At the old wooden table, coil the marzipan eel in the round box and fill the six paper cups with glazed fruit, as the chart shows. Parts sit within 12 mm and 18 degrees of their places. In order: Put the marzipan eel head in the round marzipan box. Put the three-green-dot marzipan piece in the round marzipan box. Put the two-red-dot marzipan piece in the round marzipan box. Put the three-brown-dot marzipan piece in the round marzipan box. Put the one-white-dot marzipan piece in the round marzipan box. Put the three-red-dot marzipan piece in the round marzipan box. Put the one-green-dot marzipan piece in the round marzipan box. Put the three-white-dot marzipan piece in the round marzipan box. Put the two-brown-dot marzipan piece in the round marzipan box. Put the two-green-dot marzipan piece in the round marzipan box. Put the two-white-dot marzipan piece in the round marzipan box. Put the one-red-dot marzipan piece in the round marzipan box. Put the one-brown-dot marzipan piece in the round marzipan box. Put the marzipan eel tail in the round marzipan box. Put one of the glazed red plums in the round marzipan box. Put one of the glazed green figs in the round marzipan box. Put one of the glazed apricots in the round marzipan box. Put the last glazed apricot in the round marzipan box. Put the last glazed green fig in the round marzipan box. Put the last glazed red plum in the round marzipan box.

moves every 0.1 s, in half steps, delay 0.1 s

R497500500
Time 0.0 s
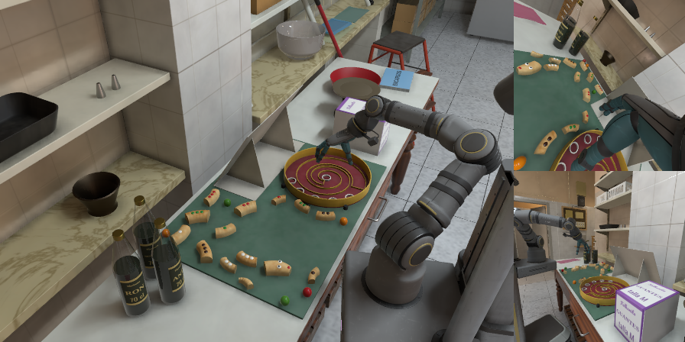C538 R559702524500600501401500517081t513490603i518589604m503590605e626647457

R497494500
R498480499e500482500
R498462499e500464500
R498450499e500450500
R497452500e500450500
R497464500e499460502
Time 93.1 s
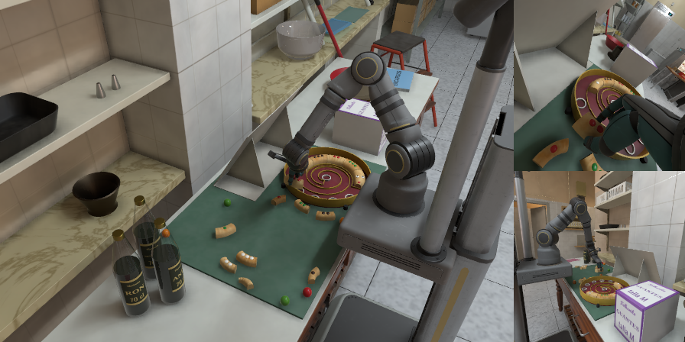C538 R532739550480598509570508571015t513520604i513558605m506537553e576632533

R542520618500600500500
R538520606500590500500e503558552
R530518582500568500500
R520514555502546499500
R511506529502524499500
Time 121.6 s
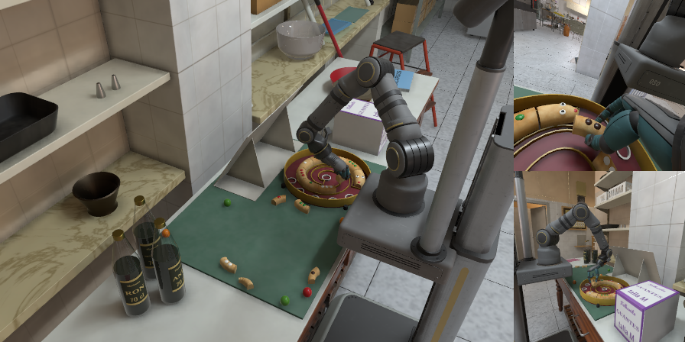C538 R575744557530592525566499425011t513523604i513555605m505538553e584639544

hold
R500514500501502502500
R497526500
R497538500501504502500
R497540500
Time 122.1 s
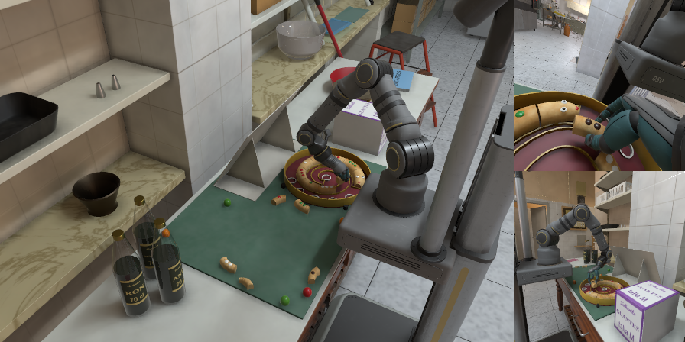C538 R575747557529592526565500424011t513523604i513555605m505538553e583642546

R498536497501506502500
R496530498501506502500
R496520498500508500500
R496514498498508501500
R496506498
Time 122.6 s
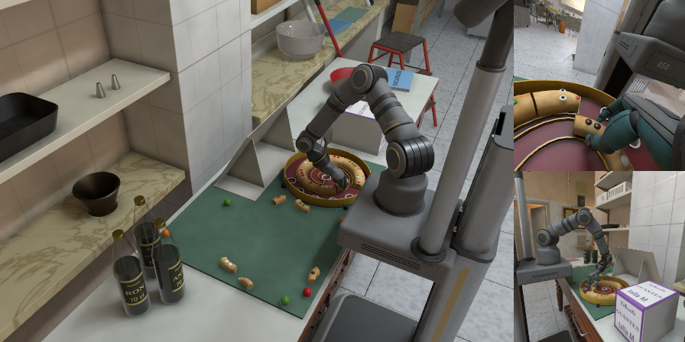C538 R574754557531592524561501421011t513523604i513555605m505538553e581647548

Rt502512497
hold
hold
Rt501509498i501491498
Rt500503499i500497499
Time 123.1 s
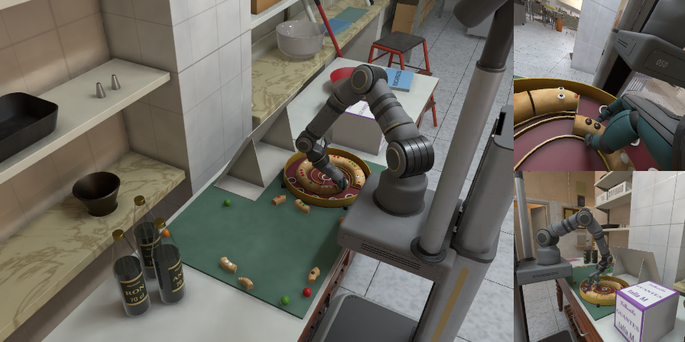C538 R574754556530592524560501420011t513523604i513555605m505538553e582647548

Rt500499500i500501500
Rt500499500i500501500
Rt500499500i500502500
Rt500498500i500503500
Rt500496500i500505500
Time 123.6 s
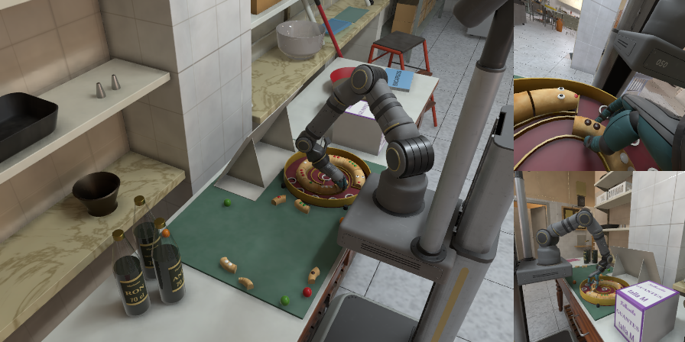C538 R574754556530592524560501420015t513520604i513558605m505538553e582647548

Ri500503500
Rm500499504
Rm500500505
Ri500501500m500500505
R500496500m500500505
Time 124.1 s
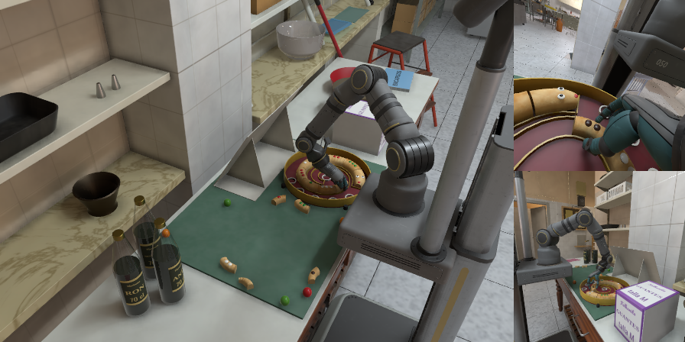C538 R574754556530592524560501420020t513517604i513561605m505538557e582647548

R500492500m500499504
R500478500m500499503
R500466500
R495452496500492500500m500500501
R485446489499482498500
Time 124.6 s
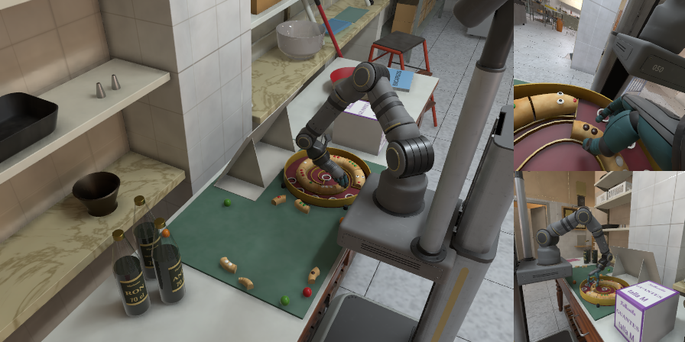C538 R574749556530592524561501421020t513517604i513562605m505537562e583643546

R468444476500460497500
R452448465500438497500
R440458455500420500500
R432472451500410500500
R428490449500404500500
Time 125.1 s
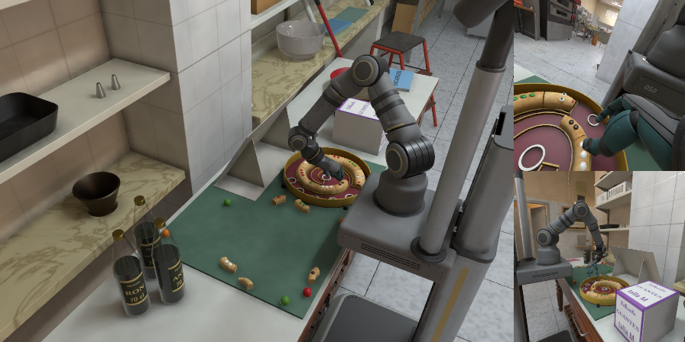C538 R562738549515592535591501459020t513517604i513562605m505537562e577634536

R427504447500402497500
R427516447500402497500
R428524449500402500500
R432528451500408500500
R438530456500416500500
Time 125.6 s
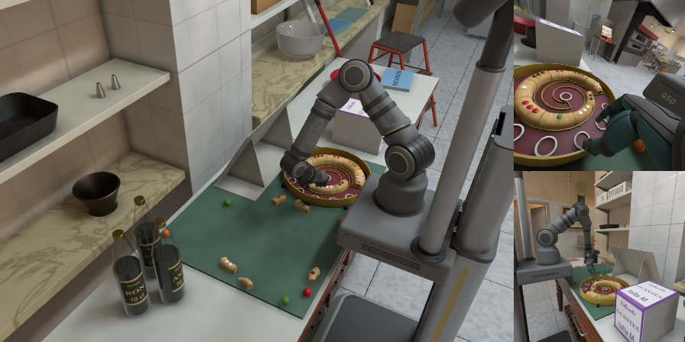C538 R545742537487592537594500534020t513517604i513562605m505537562e565634527

R452524468500436500500e471516484
R467518479500456500500
R485510489498476501500
R495504496
hold
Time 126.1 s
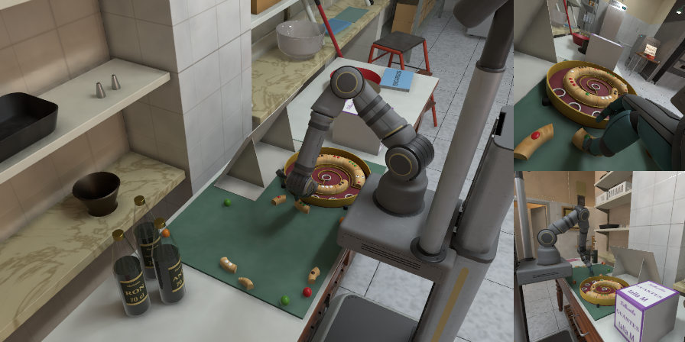C538 R538746532476592530578500563020t513517604i513562605m505537562e561637525

hold
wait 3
R502498503
hold
hold
hold
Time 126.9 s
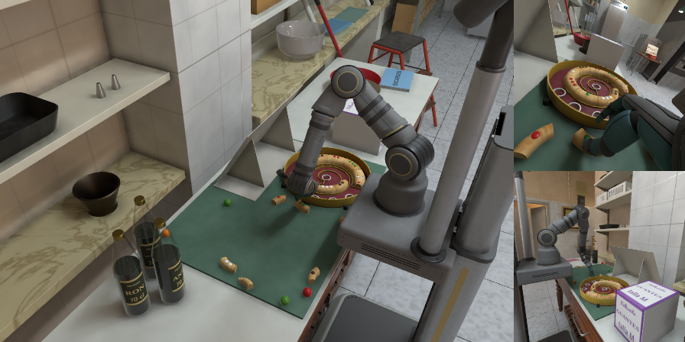C538 R538746532476592530578500563020t513517604i513562605m505537562e561636525

R498510501501502502500
R498520501
R498532501
R498538501
R501538502500502500500
R501534502t500503500i500498500
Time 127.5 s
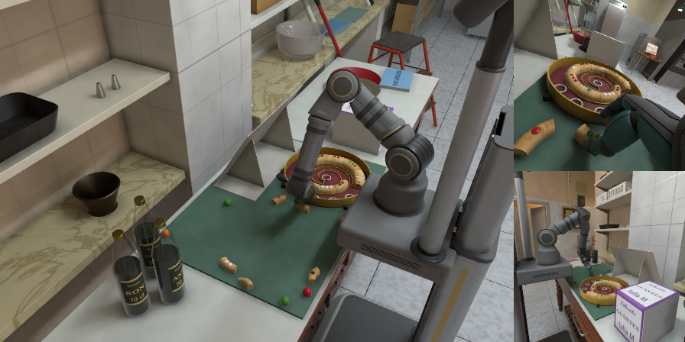C538 R537751532476592531579500562020t513517604i513562605m505537562e557642526

R501524502t500505500i500496500
R498516501t500505500i500496500
Rt500504500i500496500
R500504500t500504500i500496500
Rt500504500i500496500
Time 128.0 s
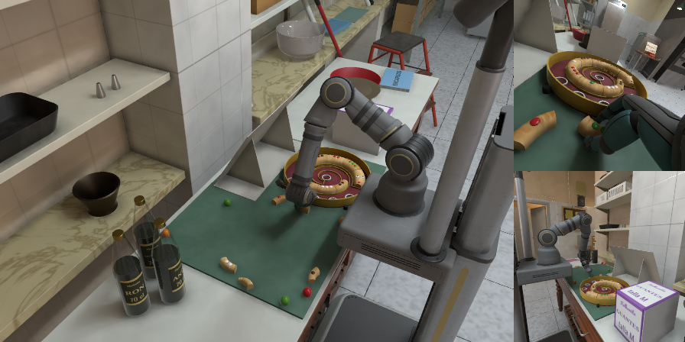C538 R537756532476592531579500561013t513522605i513558605m505537562e555645526

Rt500501500i500498500
Rt500506498i501494498m500500499
Rt501511497i502489497m500500497
Rt501513496i502488496
R501498502t501513496i501487496m500500497
R501494502m500500497
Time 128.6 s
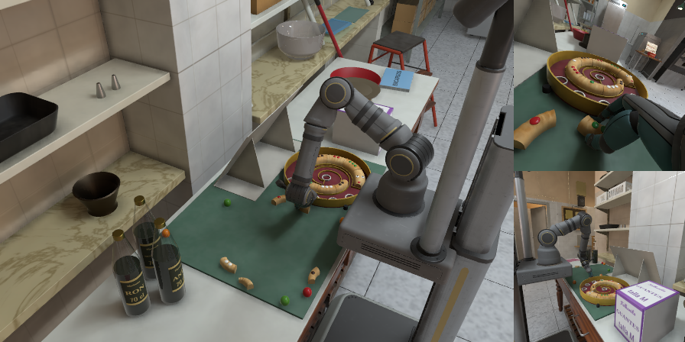C538 R537756532476592531579500561009t513524604i514555605m505537559e555645526

R501490502
R500476500i502488497m500500497
R501462502
R502446503500508500500
R508440507500520500500m500500498
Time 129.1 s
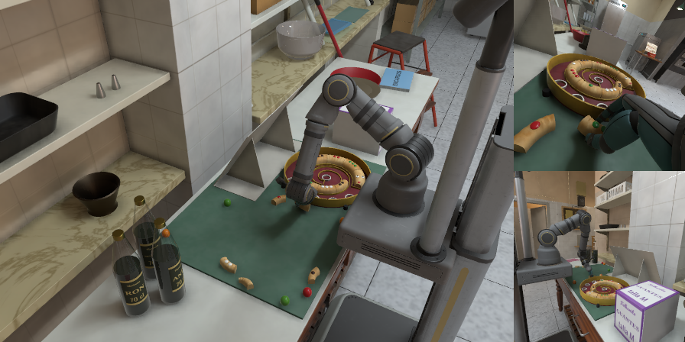C538 R538751532476592531579500561009t513525604i513555605m506537555e559640525

R516438515500546500500e536466508
R525442524500568500500e536478518
R530454530500590500500
R533468535499600498500
R536484538499608498500
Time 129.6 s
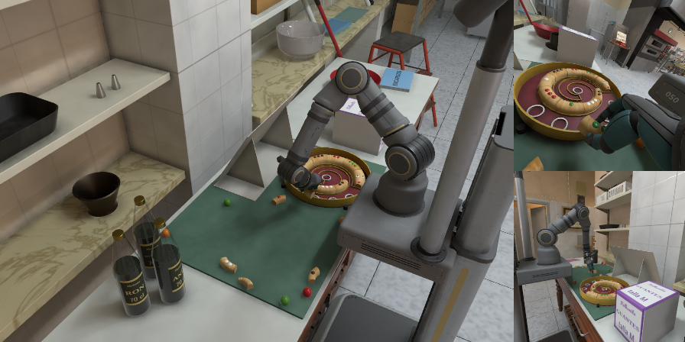C538 R543739537492592539598500519009t513525604i513555605m506537553e566635529

R537494540500608500500m500501499
R538500539500608500500
R540500540500608500500
R541500542500608500500
R539498543500608500500
